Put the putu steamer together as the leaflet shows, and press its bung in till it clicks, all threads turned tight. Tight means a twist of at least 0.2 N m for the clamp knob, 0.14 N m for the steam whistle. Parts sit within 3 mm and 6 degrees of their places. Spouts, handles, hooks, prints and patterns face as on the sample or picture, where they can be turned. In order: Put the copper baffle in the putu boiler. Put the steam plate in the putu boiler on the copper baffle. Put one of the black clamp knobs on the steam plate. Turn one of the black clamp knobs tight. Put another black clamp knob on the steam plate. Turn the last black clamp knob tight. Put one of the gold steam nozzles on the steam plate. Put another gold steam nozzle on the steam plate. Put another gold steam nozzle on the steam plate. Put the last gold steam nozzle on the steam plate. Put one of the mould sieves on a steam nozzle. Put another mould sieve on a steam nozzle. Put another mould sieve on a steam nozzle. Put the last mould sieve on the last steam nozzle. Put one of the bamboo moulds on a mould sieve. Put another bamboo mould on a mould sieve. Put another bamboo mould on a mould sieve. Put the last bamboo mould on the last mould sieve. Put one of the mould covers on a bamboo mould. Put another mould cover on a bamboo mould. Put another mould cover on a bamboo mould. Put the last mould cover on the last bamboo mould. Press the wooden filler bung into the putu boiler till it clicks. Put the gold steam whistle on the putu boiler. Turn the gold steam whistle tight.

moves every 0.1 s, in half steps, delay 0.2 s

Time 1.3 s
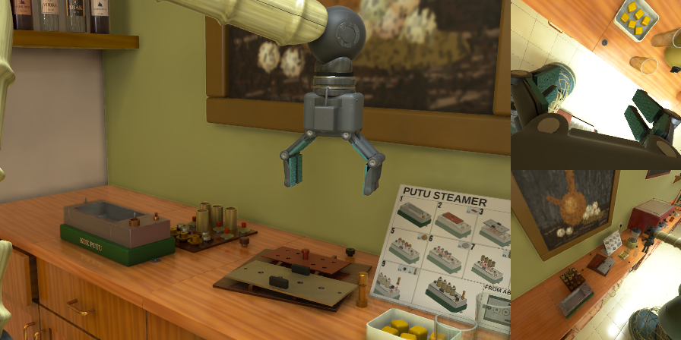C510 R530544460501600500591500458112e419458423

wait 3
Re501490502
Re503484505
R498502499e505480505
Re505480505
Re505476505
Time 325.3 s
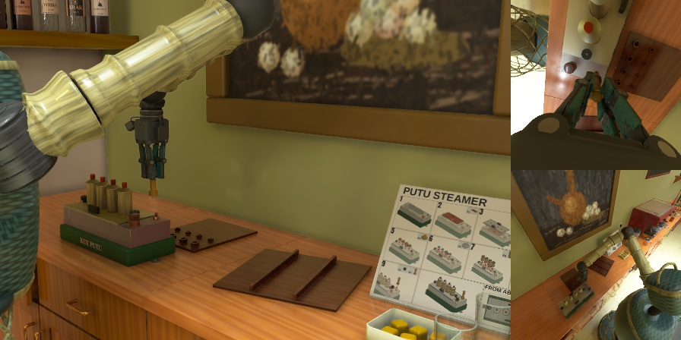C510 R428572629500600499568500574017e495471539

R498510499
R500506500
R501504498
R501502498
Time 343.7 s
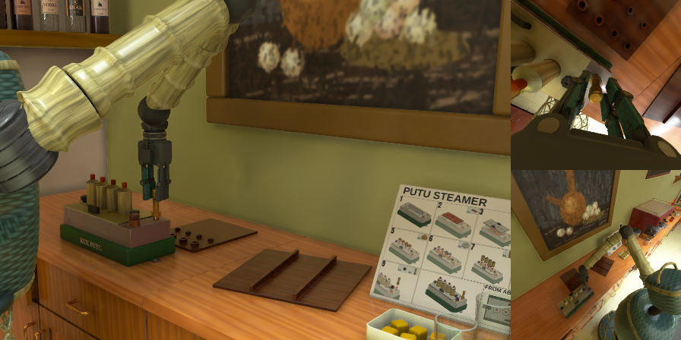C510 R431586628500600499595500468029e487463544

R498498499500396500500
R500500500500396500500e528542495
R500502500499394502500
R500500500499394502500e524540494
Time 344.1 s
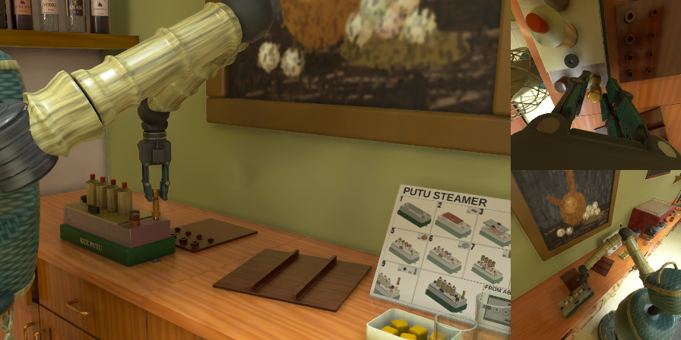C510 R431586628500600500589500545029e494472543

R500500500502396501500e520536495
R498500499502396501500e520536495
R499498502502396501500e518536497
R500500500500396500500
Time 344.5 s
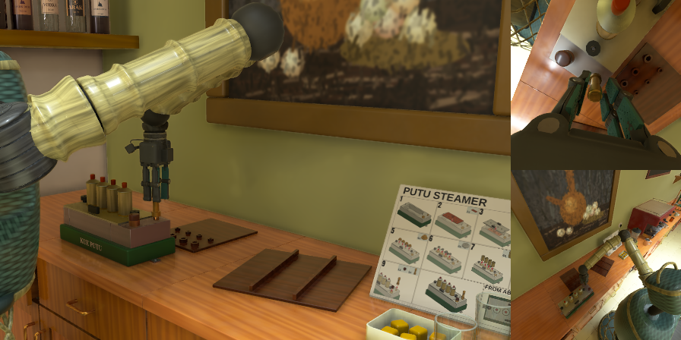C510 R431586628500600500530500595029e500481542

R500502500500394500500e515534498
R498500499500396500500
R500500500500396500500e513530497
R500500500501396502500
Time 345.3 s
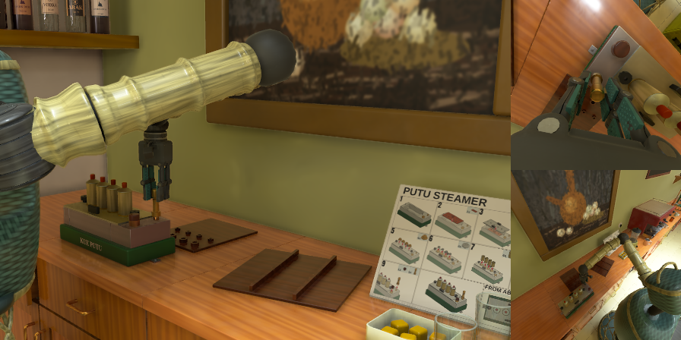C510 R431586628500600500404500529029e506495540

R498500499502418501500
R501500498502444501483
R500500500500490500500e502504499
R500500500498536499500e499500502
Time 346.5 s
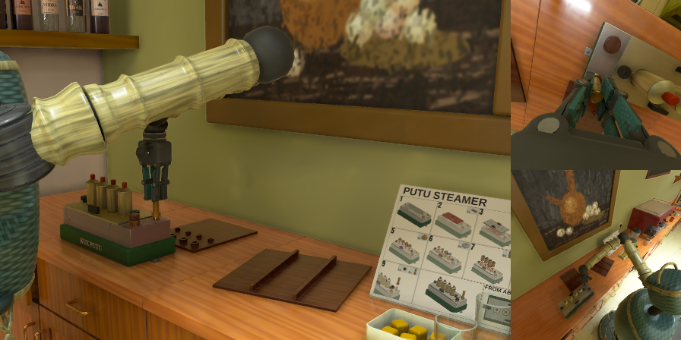C510 R431586628500600500419500559017e505493540

R501500502499608498500
R501500502498608499500e482468505
R501500502498608499500e484470504
R501500502498606499500e479464507
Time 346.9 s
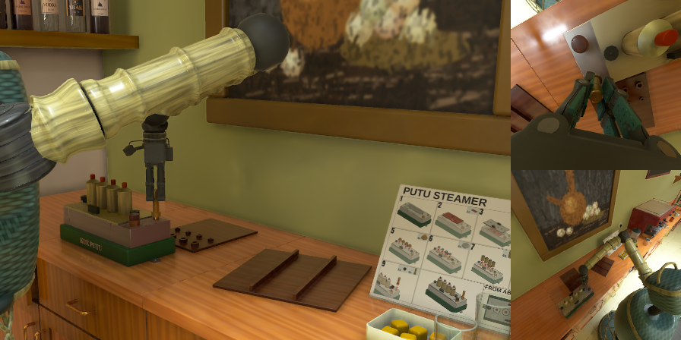C510 R431586628500600500495500600017e503487541

R501500502498608499500e477462508
R501500502498608499500e478464506
R501500502498608499500e475464510
R501500504498604499500e472462511
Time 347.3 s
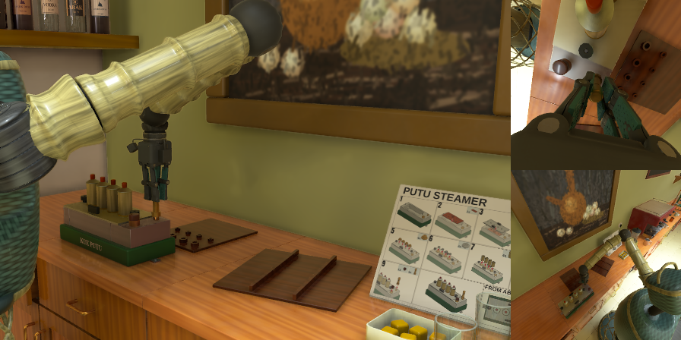C510 R431586628500600500568500574017e499479541

R501500504498578499500
R501500502498552499500e484480506
R501500502499540498500
R501500502501538498500e488488505
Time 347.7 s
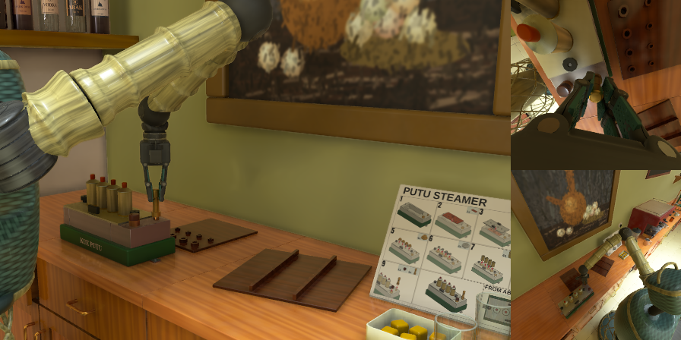C510 R431586628500600500597500522017e494472543

R501500502500536500500
R501500502500542500500
R501500502500566500500e473470507
R499500504499588498500e466462509
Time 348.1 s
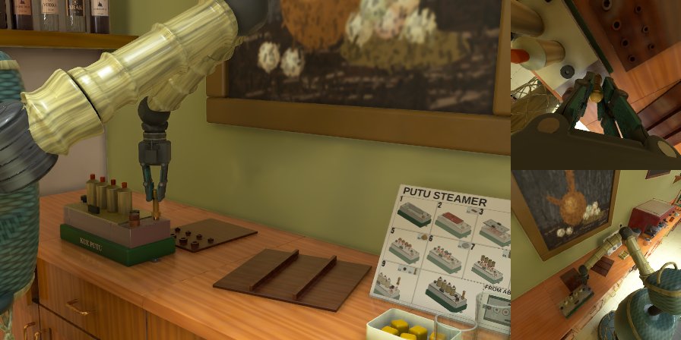C510 R431586628500600500600500495017e492469543

R501500504499582498500
R501500504500562500500
R501500502500534500500
R501500502500514500500
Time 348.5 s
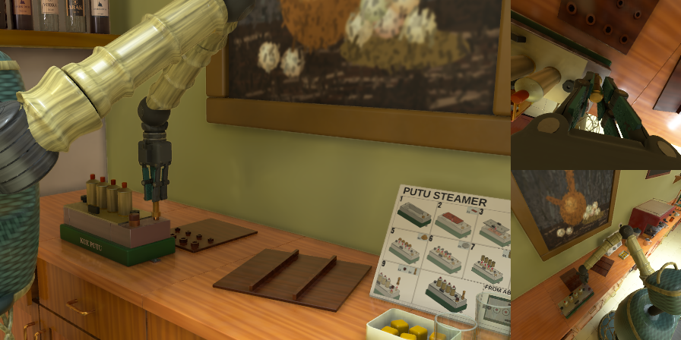C510 R431586628500600500580500440017e486462545

hold
hold
R500500500500500500500
hold
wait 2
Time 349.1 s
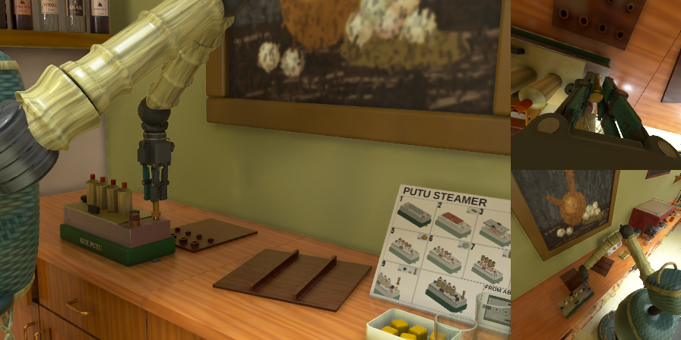C510 R431586628500600500574500433017e484460545

R499500502500480500512
R499500504500454500500e517522498
R501500502500428500500e531536494
R500502500500408500500
R500500500502398501500e538544492
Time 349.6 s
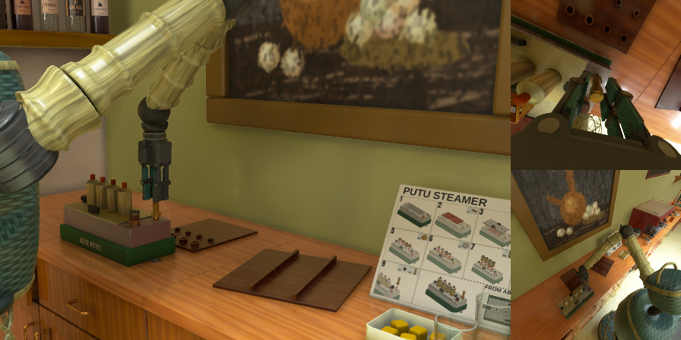C510 R431586628500600500584500446029e485462545

R498500499502394501500
R500500500502394501500e533546493
R500500500500396500500
R500502500500396500500e526542495
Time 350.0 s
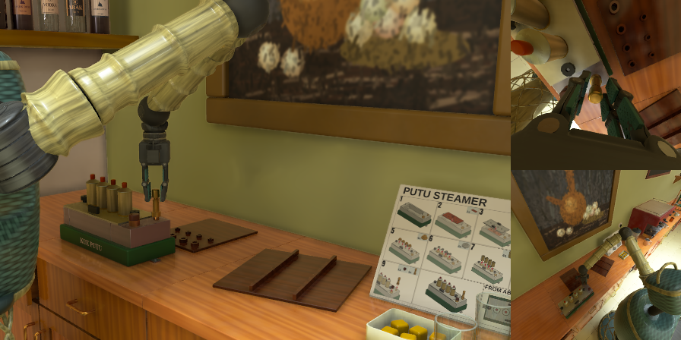C510 R431586628500600500599500517029e493471543

R500500500500396500500
R500500500500396500500e522538496
R498500499499396502500
R500500500501394502500e518536495
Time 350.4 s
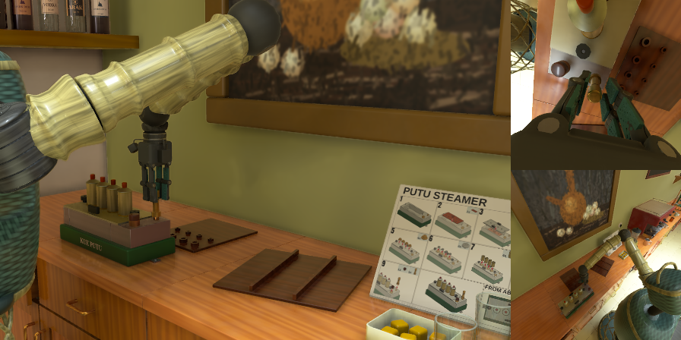C510 R431586628500600500557500582029e499479542

R500500500502394501500e518536495
R498500499502396501500
R499500502500396500500e513530499
R499500502500396500500
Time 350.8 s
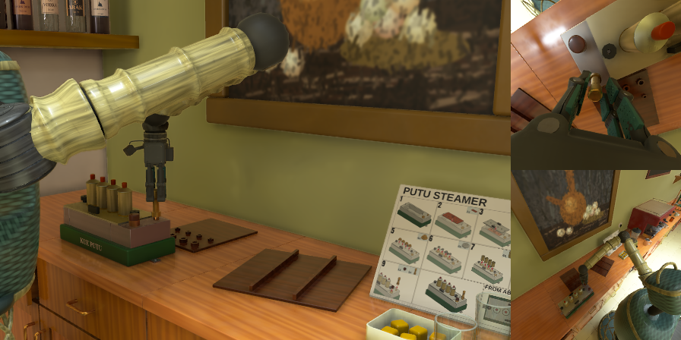C510 R431586628500600500481500598029e503487541

R500502500500394500500e513530497
R500498500502394501500
R499500498499396502500e511528497
R498500499500396500500
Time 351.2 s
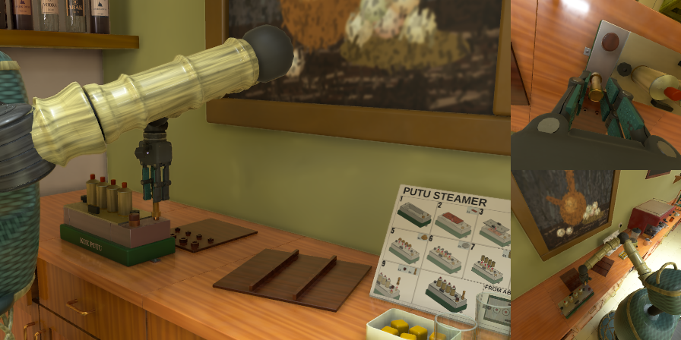C510 R431586628500600500417501556029e505493541

R499502502500400500500e509524498
R499500502502418501500
R500500500500444500483
R501498498500490500500e502506499
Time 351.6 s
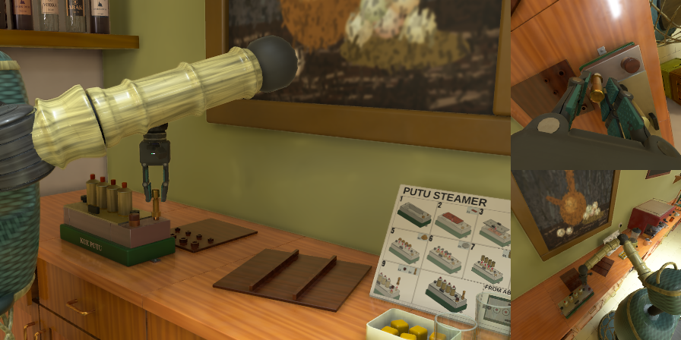C510 R431586628500600500402500481029e507499540

R498500499500534500500
R501500502500572500500e496486501
R501500502500596500500e494480500
R501500502498606499494
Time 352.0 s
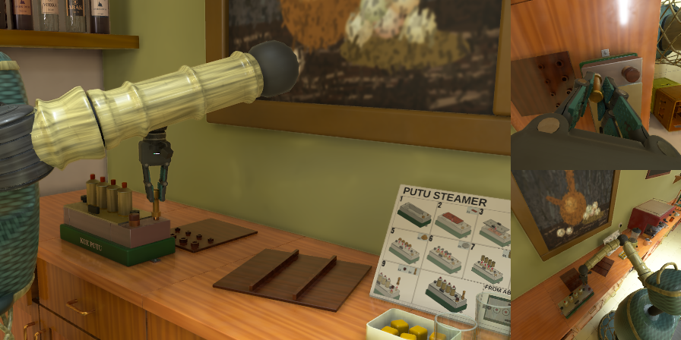C510 R431586628500600500405500469017e508500540

R501500502498608499500e488474505
R501500502499606498500e491478504
R501500502501606498500
R501500502499608498500e486470505
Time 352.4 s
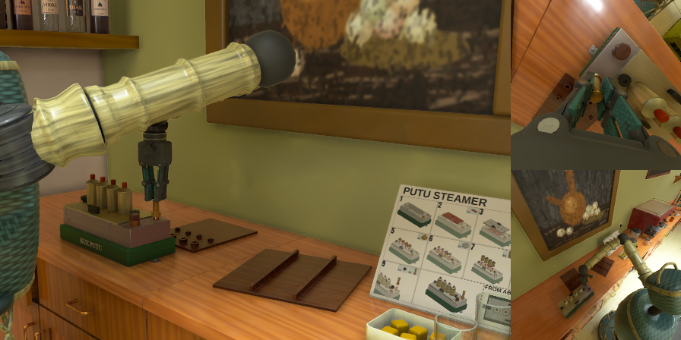C510 R431587628500600499406500533017e506495540

R501500502499608498500
R501500502499608498500e486470505
R501500502499608498500
R501500502499608498500e481466507
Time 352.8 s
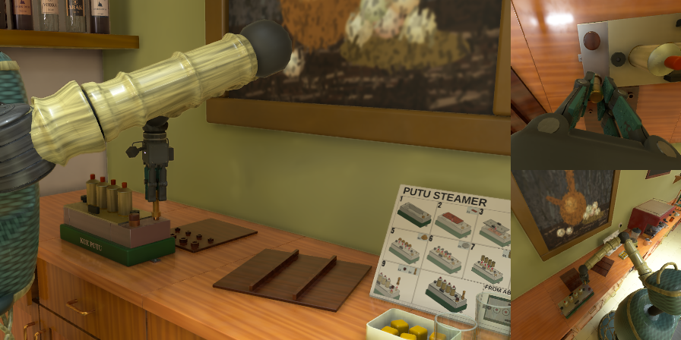C510 R431587628499600500466500594017e504489541

R501500502498608499500
R501500502498608499500e478462506
R501500504498608499500e477464508
R501500504498608499500e475464508
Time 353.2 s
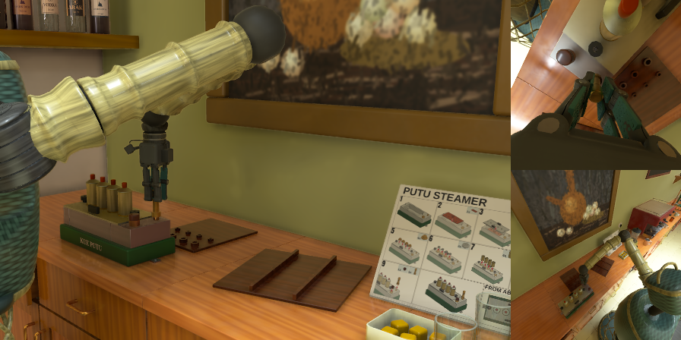C510 R431587628500600500534500594017e500482541

R501500504498602499500e475464510
R501500504498578499500
R501500504498552499500e484480506
R501500502500540500500
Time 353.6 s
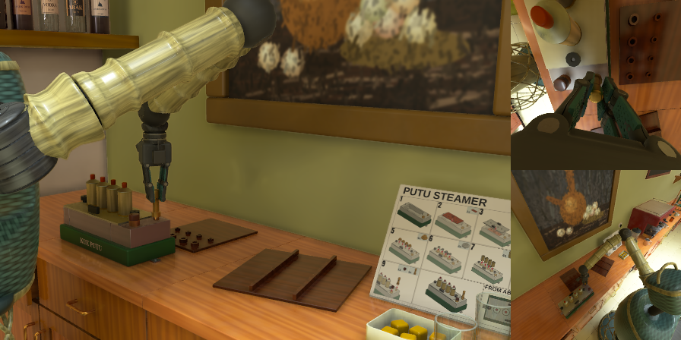C510 R431587628500600500594500534017e495474542

R501500502501538498500e489486503
R501500504501536498500
R501500504500542500500
R501500504500566500500e478472506
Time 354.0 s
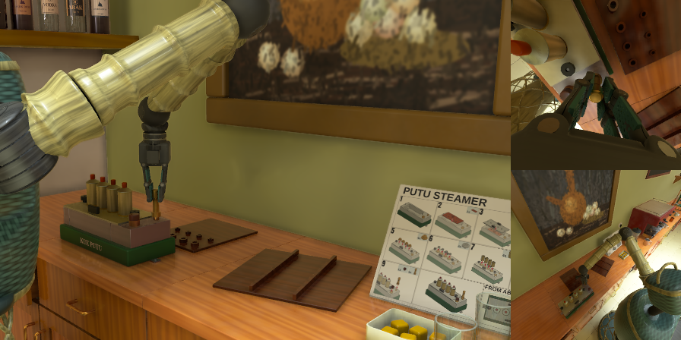C510 R431587628500600499600500501017e492470543

R501500504501588498500e469464508
R501500504499582498500
R501500504498562499500
R501500504500536500500
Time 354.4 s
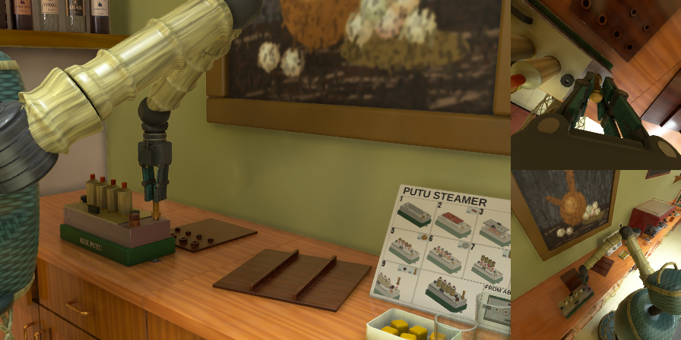C510 R431587628500600500590500456017e488465544

hold
hold
R499500502500500500500
hold
